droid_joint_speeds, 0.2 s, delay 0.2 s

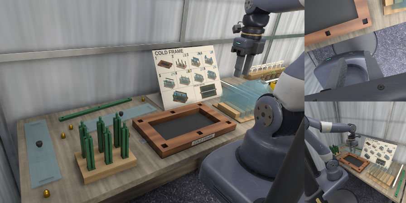R joints 21 -13 112 -1 80 -20, 262 -79 280, 0 -1 -100, -1 -100 1, 36. Torso joints 535. Base. Camera -154 569 504, 74 -49 -46, -53 -85 6

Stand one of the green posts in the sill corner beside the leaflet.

[-1.03, 0.20, -0.08, 0.00, -0.12, 1.03, 0.68, 0.000, 0.000, 0.000, 0.00]
